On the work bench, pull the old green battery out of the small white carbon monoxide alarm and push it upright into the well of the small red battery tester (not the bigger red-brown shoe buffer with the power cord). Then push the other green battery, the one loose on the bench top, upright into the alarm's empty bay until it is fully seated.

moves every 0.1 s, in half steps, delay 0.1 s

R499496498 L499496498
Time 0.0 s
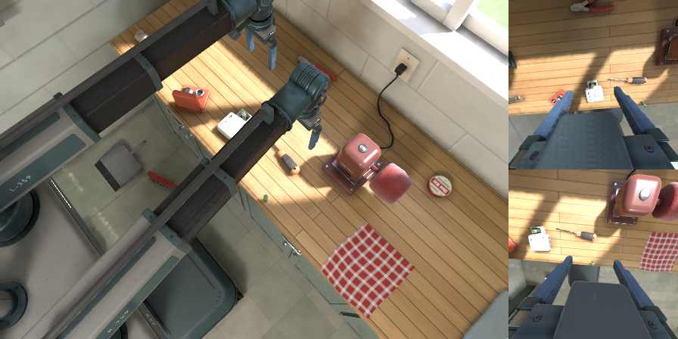C570 R514718355500600501567500426080e498655335 L488718418500600500567500426080e470655400

R510496490502500496500 L494496501504502495500
R526496474507500492500 L489496504510502490493
R547494453513500486500 L479492507515504482500
R565490436519498480500 L474488508520508475485
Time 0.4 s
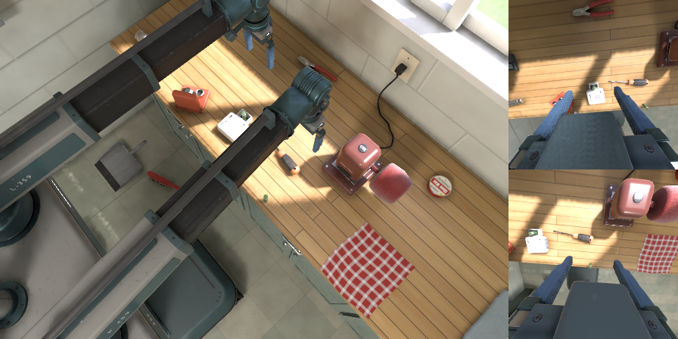C570 R520718351505600505567500426080e499655328 L486718419507600506566500425077e464655398

R573486426521498477500 L473482506523508471500
R571482423522500474500 L474476503524508470493
R568476420524500473500 L475472500524508470500
R562472419524498473500 L476466495524508470493
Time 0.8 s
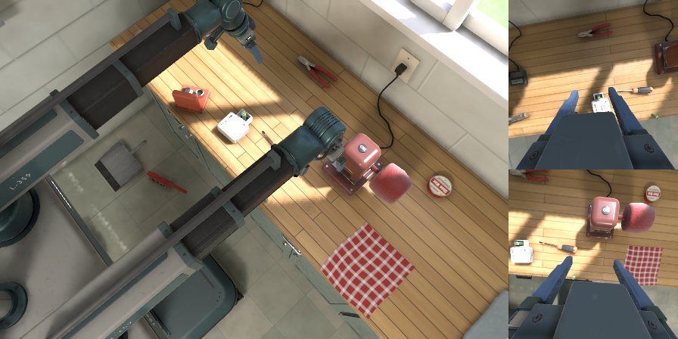C570 R535715335522595521568500426080e501655305 L481714420528594521561500421058e446655389

R555466418524498473500 L477460492523508468500
R547460421525500472500 L477456488522508469492
R538456421525500472500 L476452482521508468500
R529450422525500472500 L476446474521508468493
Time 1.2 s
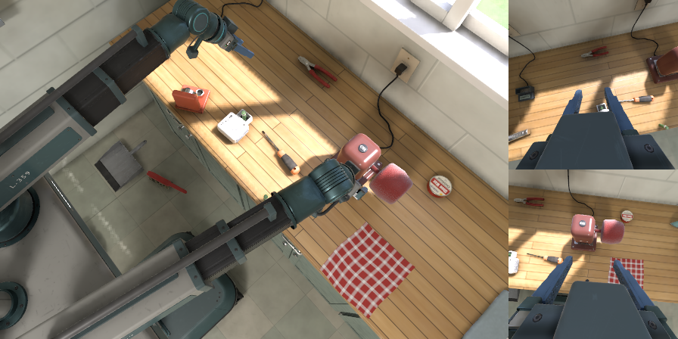C570 R545709321538585536568501427080e500655288 L477707419546583532557500418043e433655381

R520446422525500472500 L474442471521508468500
R511442425525498472500 L474438466521508468500
R503438427525498472500 L474434462520508466500
R495434430525500472500 L471430457520508466500
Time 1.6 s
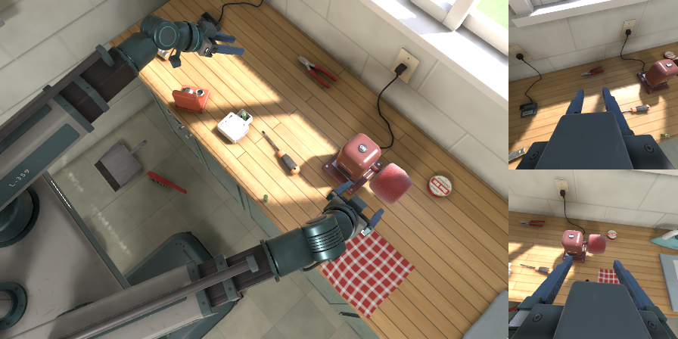C570 R549697303554566552569501428080e492655261 L472694411568562540551500414036e413655367

R488440438523500476500 L472436458517508470500
R485450453517500481500 L476448465512506477500
R491468473511500487500 L485466478508504486500
R497484490 L495484491503502494500
